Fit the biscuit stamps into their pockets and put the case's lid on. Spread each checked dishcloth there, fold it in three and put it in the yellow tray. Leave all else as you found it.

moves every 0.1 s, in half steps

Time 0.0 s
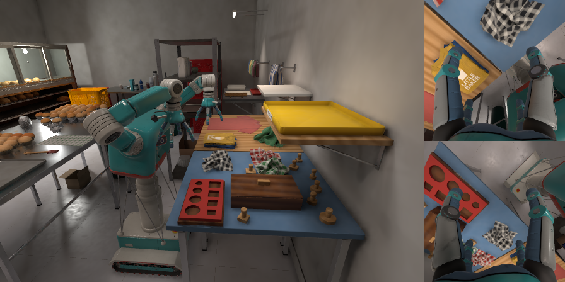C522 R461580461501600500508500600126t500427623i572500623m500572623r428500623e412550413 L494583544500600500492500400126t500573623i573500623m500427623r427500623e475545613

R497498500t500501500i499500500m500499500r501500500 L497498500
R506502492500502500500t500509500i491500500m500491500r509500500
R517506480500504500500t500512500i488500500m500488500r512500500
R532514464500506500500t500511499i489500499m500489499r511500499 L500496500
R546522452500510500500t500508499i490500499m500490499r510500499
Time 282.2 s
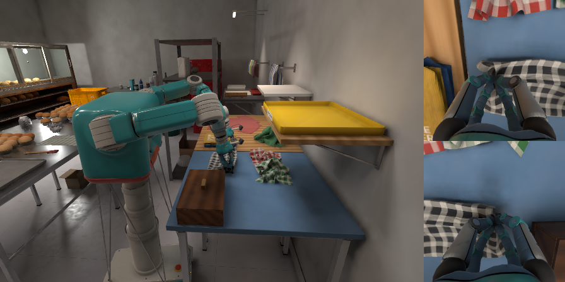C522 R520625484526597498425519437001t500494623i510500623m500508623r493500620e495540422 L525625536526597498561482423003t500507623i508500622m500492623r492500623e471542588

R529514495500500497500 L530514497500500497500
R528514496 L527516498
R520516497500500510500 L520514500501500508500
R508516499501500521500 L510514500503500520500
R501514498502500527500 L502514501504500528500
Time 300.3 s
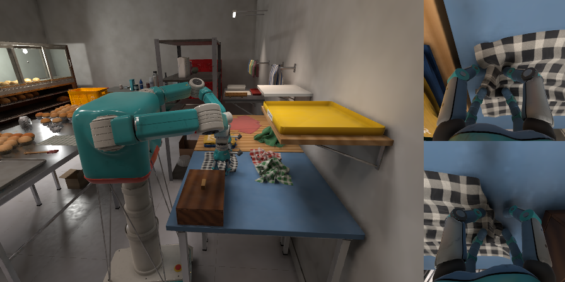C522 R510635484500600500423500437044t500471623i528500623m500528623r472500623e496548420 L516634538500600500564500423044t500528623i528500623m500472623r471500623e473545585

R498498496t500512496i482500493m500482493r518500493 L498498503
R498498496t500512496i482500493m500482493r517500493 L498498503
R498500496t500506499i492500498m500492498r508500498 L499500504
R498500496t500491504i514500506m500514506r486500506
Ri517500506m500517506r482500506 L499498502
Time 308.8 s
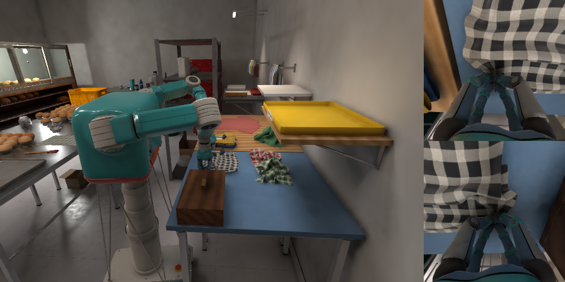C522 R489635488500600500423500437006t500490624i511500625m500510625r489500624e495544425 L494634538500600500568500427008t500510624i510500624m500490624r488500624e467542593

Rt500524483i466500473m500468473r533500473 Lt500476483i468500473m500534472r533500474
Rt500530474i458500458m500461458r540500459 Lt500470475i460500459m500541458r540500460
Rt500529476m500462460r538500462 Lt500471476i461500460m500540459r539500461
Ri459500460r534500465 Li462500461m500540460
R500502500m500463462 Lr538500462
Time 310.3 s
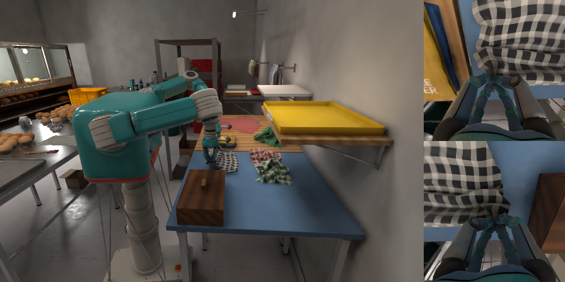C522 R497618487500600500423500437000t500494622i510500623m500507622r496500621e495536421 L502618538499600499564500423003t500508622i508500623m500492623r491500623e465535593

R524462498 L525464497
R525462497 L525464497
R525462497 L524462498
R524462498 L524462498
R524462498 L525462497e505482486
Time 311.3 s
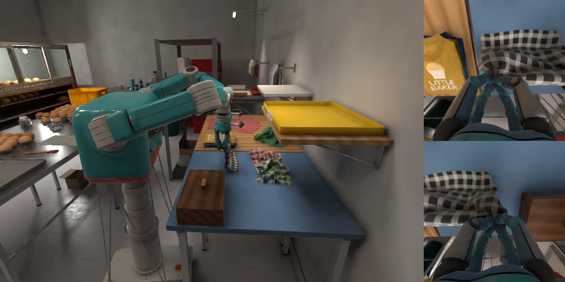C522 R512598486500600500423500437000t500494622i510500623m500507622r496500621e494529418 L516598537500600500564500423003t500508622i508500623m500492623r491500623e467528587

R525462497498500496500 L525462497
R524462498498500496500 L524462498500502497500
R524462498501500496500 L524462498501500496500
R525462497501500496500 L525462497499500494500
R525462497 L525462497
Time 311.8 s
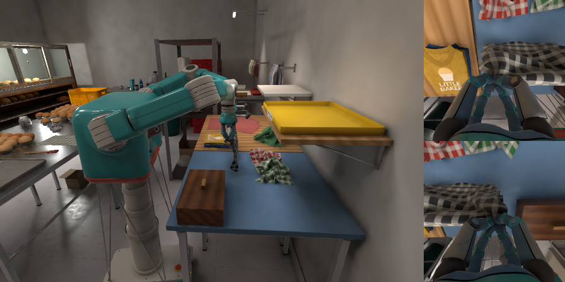C522 R519589485504600500423503437000t500494622i510500623m500507622r496500621e492526418 L524588536503600499563497423003t500508622i508500623m500492623r491500623e468525584

R524462498498500496500 L524462498500500497500
R524462498499500494500 L524462498501500496500
R524462498 L525460497501500496500
R522462497500500497500 L525462497501500496500
R524464498499500494500 L524464498501500496500
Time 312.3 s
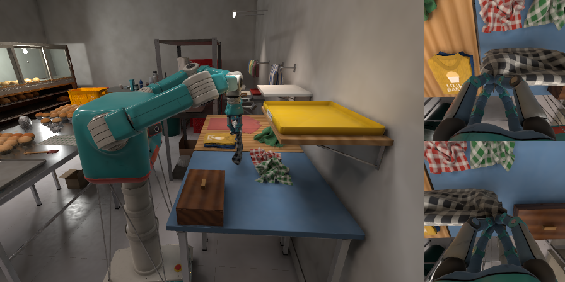C522 R527579484507600499423505437000t500494622i510500623m500507622r496500621e491523420 L531579535507600500563495423003t500508622i508500623m500492623r491500623e470523580

R520468497 L518468499
R511476498 L512476497500500497500
R506486499 L507486498
hold
hold
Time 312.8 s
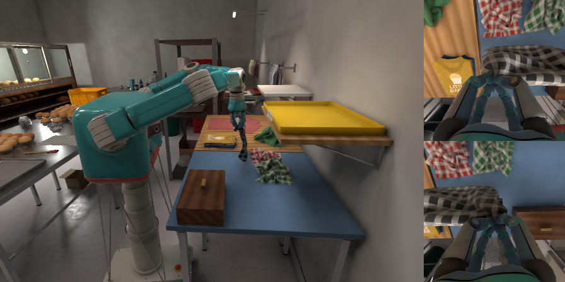C522 R529575484508600499423506437000t500494622i510500623m500507622r496500621e490522421 L534575535508600499563494423003t500508622i508500623m500492623r491500623e471522578

hold
hold
hold
hold
hold
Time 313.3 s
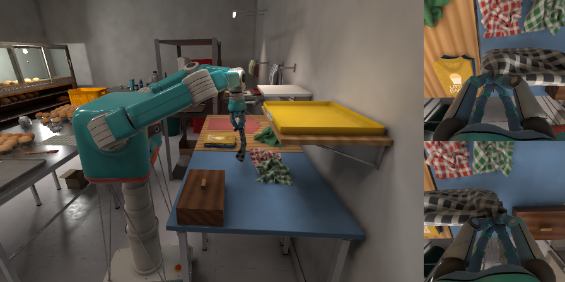C522 R529575484508600499423506437000t500494622i510500623m500507622r496500621e490522421 L534575535508600499563494423003t500508622i508500623m500492623r491500623e471522578

hold
hold
hold
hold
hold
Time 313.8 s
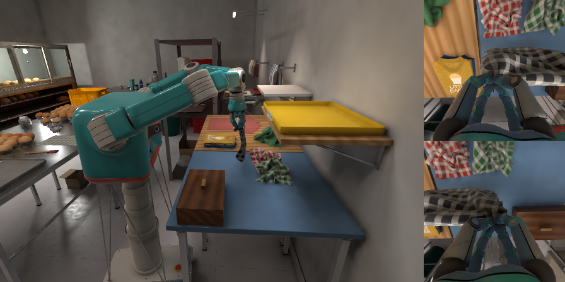C522 R529575484508600499423506437000t500494622i510500623m500507622r496500621e490522421 L534575535508600499563494423003t500508622i508500623m500492623r491500623e471522578

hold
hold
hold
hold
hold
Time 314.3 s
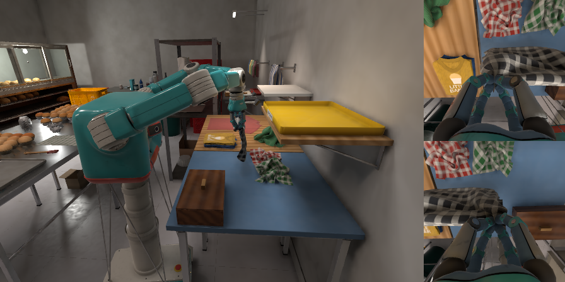C522 R529575484508600499423506437000t500494622i510500623m500507622r496500621e490522421 L534575535508600499563494423003t500508622i508500623m500492623r491500623e471522578

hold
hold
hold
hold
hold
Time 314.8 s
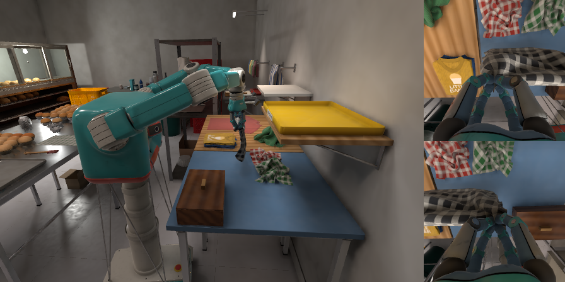C522 R529575484508600499423506437000t500494622i510500623m500507622r496500621e490522421 L534575535508600499563494423003t500508622i508500623m500492623r491500623e471522578

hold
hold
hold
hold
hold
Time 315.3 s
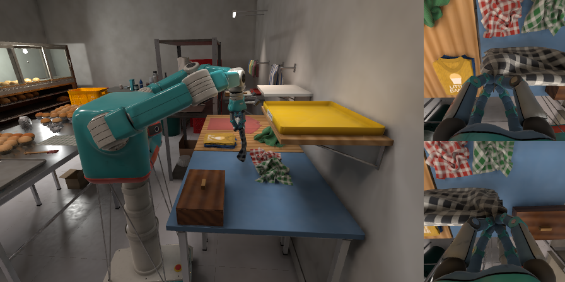C522 R529575484508600499423506437000t500494622i510500623m500507622r496500621e490522421 L534575535508600499563494423003t500508622i508500623m500492623r491500623e471522578

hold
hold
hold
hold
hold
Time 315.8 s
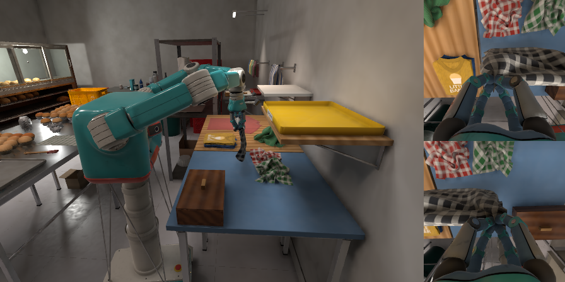C522 R529575484508600499423506437000t500494622i510500623m500507622r496500621e490522421 L534575535508600499563494423003t500508622i508500623m500492623r491500623e471522578

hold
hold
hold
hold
L498498499
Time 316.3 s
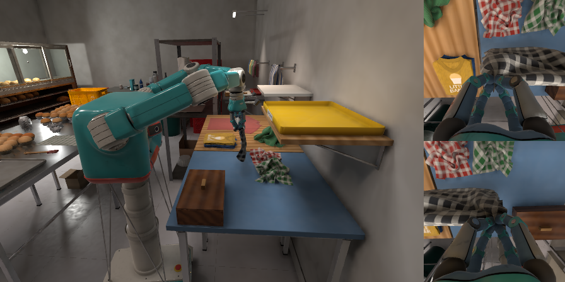C522 R529575484508600499423506437000t500494622i510500623m500507622r496500621e490522421 L534575535508600499563494423003t500508622i508500623m500492623r491500623e471522578

R498502493 L499502494
R497508488 L498508489
R497516480 L499514482
R498520473 L497520478
R496522472502500501500 L495522476499500502500e507502488
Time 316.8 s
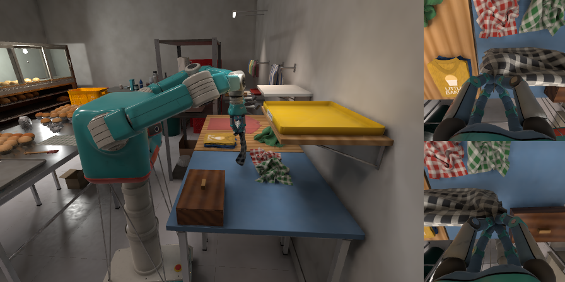C522 R529580479508600499423506437000t500494622i510500623m500507622r496500621e491523416 L534579530508600499563494423003t500508622i508500623m500492623r491500623e473523576

R495524474 L495524476e508502486
R492526481500498503500 L492524484500500503500e509510492
R488528489499500504500 L489528492
R483528500501500506500 L484528501501500506500
R480526507501500506500 L480526510501502506500
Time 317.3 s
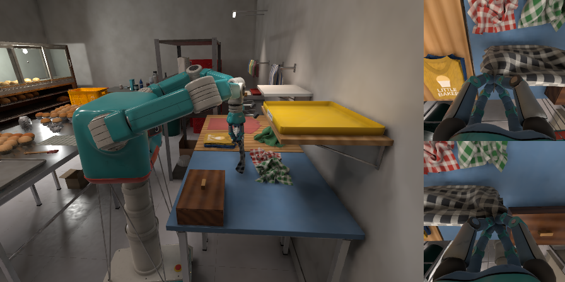C522 R526588477504600500423503436000t500494622i510500623m500507622r496500621e493526411 L531587528504600499563497423003t500508622i508500623m500492623r491500623e474525574

R477524510501500506500 L478526513501500506500
R476524515500500507500 L478524516500500507500
R476524515500500507500 L478524516501500508500
R479522514501500506500 L475522516502500507500
R476520515501500506500 L475520516501500506500
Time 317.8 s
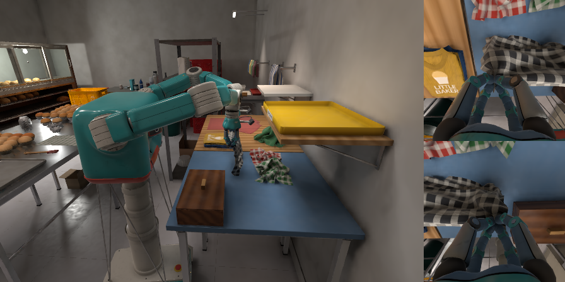C522 R521595480498600500423499436000t500494622i510500623m500507622r496500621e494530414 L525595532498600500563502422003t500508622i508500623m500492623r491500623e473528578

R474520518501500506500 L475520516501500506500
R475522516500500507500 L477522517500500507500
R475522513501500508500 L475522516500500507500
R473522512 L475520513501500506500
R473520509500500503500e500504507 L472520511
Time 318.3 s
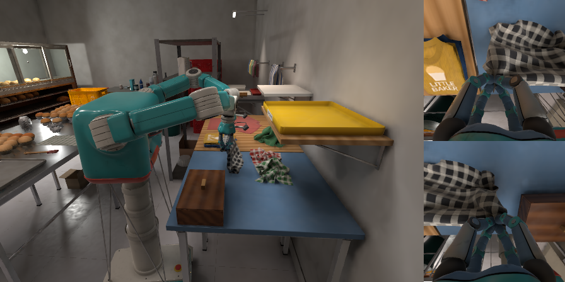C522 R514602485492600501423495436000t500494622i510500623m500507622r496500621e495534417 L519601536492600500563505423003t500508622i508500623m500492623r491500623e472531583

R472520507 L471522508
R471522505 L470522507
R470522503 L470520503
R469522501500500497500 L470520503
R469522501 L470520503
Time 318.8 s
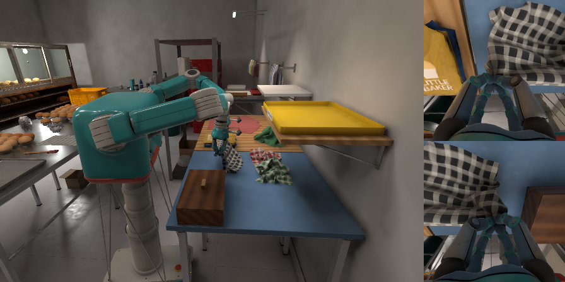C522 R506608486493600501423495436000t500494622i510500623m500507622r496500621e495535418 L511608537492600500563505423003t500508622i508500623m500492623r491500623e469532587

R472520501 L469522504500500497500
R472522501 L472522504
R472522501 L470522503e494502508
R472520501500500497500 L470520503e494502508
R470520503 L470520503e494502508
